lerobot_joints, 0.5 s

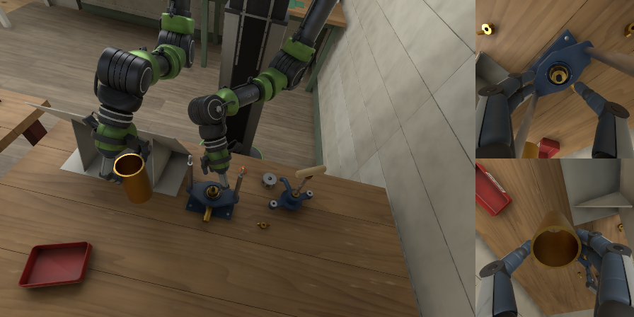R joints -5 17 99 -11 -78 -165, 621 -199 249, 0 0 -100, -98 21 0, 61, tips 0 -39 145, 12 39 146, -12 39 147. L joints -34 14 83 -38 -87 -105, 523 0 130, -1 0 -100, 75 67 -1, 61, tips 0 39 145, 12 -38 147, -12 -39 147. Torso joints 724. Base. Camera 903 57 742, -62 0 -79, -18 97 14
{"right_j1.pos": -4.6, "right_j2.pos": 16.9, "right_j3.pos": 99.2, "right_j4.pos": -10.9, "right_j5.pos": -77.5, "right_j6.pos": -164.6, "right_grip.pos": 48, "right_thumb_x.pos": 0.0, "right_thumb_y.pos": -39.2, "right_thumb_z.pos": 144.8, "right_index_x.pos": 11.5, "right_index_y.pos": 38.6, "right_index_z.pos": 146.4, "right_middle_x.pos": -11.5, "right_middle_y.pos": 39.4, "right_middle_z.pos": 146.7, "left_j1.pos": -34.5, "left_j2.pos": 13.8, "left_j3.pos": 83.3, "left_j4.pos": -38.4, "left_j5.pos": -86.8, "left_j6.pos": -105.1, "left_grip.pos": 48, "left_thumb_x.pos": 0.0, "left_thumb_y.pos": 39.4, "left_thumb_z.pos": 145.3, "left_index_x.pos": 11.5, "left_index_y.pos": -37.9, "left_index_z.pos": 146.5, "left_middle_x.pos": -11.5, "left_middle_y.pos": -38.6, "left_middle_z.pos": 146.9, "t1.pos": 723.6, "forward.pos": 0.0, "left.pos": 0.0, "turn_left.pos": 0.0}

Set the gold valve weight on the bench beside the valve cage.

{"right_j1.pos": -4.6, "right_j2.pos": 17.0, "right_j3.pos": 99.4, "right_j4.pos": -10.9, "right_j5.pos": -77.8, "right_j6.pos": -164.6, "right_grip.pos": 37, "right_thumb_x.pos": 0.0, "right_thumb_y.pos": -11.8, "right_thumb_z.pos": 138.0, "right_index_x.pos": 11.5, "right_index_y.pos": 15.7, "right_index_z.pos": 142.2, "right_middle_x.pos": -11.5, "right_middle_y.pos": 16.4, "right_middle_z.pos": 141.8, "left_j1.pos": -33.4, "left_j2.pos": 15.1, "left_j3.pos": 81.6, "left_j4.pos": -38.4, "left_j5.pos": -85.6, "left_j6.pos": -105.5, "left_grip.pos": 49, "left_thumb_x.pos": 0.0, "left_thumb_y.pos": 39.0, "left_thumb_z.pos": 145.2, "left_index_x.pos": 11.5, "left_index_y.pos": -38.3, "left_index_z.pos": 146.5, "left_middle_x.pos": -11.5, "left_middle_y.pos": -38.9, "left_middle_z.pos": 146.9, "t1.pos": 723.8, "forward.pos": -0.2, "left.pos": 0.2, "turn_left.pos": 0.0}
